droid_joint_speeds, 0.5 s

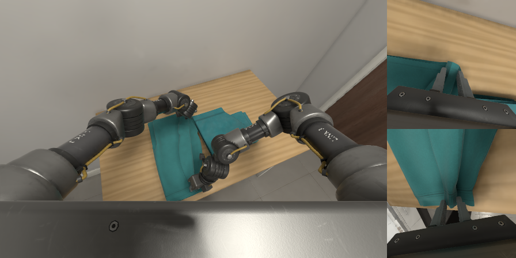R joints 66 10 -123 112 -39 -28 -26, 259 -6 37, -14 35 -93, 36 -85 -38, 24. L joints 61 -4 -95 41 -39 -43 -43, 687 53 41, 56 12 -82, 30 -95 6, 26. Torso joints 875. Base. Head 0 58. Camera 119 0 757, 53 0 -85, 0 -100 0

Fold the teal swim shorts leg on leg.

[0.03, 0.09, 0.00, 0.04, 0.01, 0.02, -0.05, 0.63, 0.01, -0.06, 0.02, -0.09, -0.01, 0.02, -0.03, 0.64, 0.000, 0.000, 0.000, 0.000, 0.00, 0.00]
